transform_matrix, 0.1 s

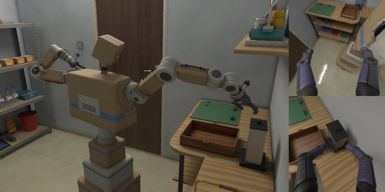R 204 -800 1122, 67 -21 -71, -30 -96 0, 49, tips 0 -34 146, 0 32 146. L 166 365 1157, 36 -72 -60, -86 -50 7, 126, tips 0 75 146, 0 -74 147. Base. Camera -912 -1035 1554, 75 58 -33, 61 -79 -1
right matrix: 0.679 -0.296 0.672 0.204 -0.209 -0.955 -0.209 -0.800 0.704 0.002 -0.711 1.122; gripper: 0.049; thumb: 0.000 -0.034 0.146; index: 0.000 0.032 0.146
left matrix: 0.349 -0.864 0.364 0.166 -0.489 -0.499 -0.716 0.365 0.800 0.071 -0.596 1.157; gripper: 0.126; thumb: 0.000 0.075 0.146; index: 0.000 -0.074 0.147
base: 0.000 0.000 0.000

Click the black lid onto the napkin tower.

done
